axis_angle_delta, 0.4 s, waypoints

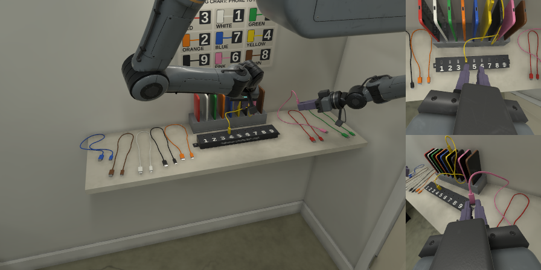R 397 -256 922, 67 59 -45, 63 -77 -6, 11. L 389 22 969, 55 -13 -82, -23 -97 0, 21. Base. Camera -553 434 1514, 80 -23 -56, -27 -96 1

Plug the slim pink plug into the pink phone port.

right position: -0.1 4.6 2.4; rotation: 0.54 -0.82 0.18 17.7; gripper: 0.0
left position: -0.3 -8.8 4.0; rotation: 0.05 0.09 -0.99 16.1
base: 0.0 0.0 0.0
